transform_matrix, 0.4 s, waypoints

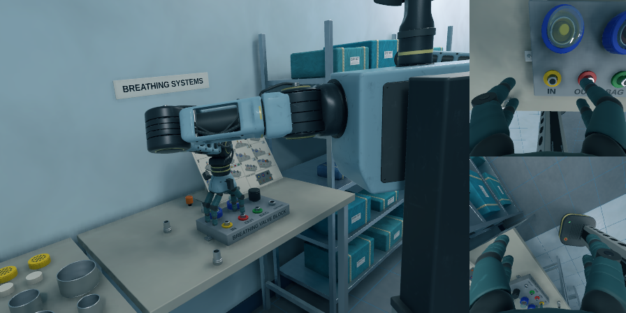R 434 -241 295, 0 0 -100, -99 -13 0, 112, tips 19 -66 131, 19 66 131, -19 66 131, -19 -66 131. L 392 386 91, 0 0 -100, 56 -83 0, 96, tips 19 56 132, 19 -56 132, -19 -56 131, -19 56 132. Base. Camera -569 444 525, 96 -11 -25, -13 -99 -9
right matrix: 0.128 -0.992 -0.001 0.434 -0.992 -0.128 0.000 -0.241 0.000 0.001 -1.000 0.295; gripper: 0.112; thumb: 0.019 -0.066 0.131; index: 0.019 0.066 0.131; middle: -0.019 0.066 0.131; ring: -0.019 -0.066 0.131
left matrix: 0.830 0.557 -0.002 0.392 0.557 -0.830 0.001 0.386 -0.001 -0.002 -1.000 0.091; gripper: 0.096; thumb: 0.019 0.056 0.132; index: 0.019 -0.056 0.132; middle: -0.019 -0.056 0.131; ring: -0.019 0.056 0.132
base: 0.000 0.000 0.000

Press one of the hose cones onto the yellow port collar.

right matrix: 0.128 -0.992 0.001 0.434 -0.992 -0.128 0.000 -0.242 0.000 -0.001 -1.000 0.295
left matrix: 0.830 0.558 -0.003 0.325 0.558 -0.830 0.000 0.401 -0.003 -0.002 -1.000 0.082; gripper: 0.066; thumb: 0.019 0.038 0.131; index: 0.019 -0.040 0.131; middle: -0.019 -0.037 0.131; ring: -0.019 0.039 0.131
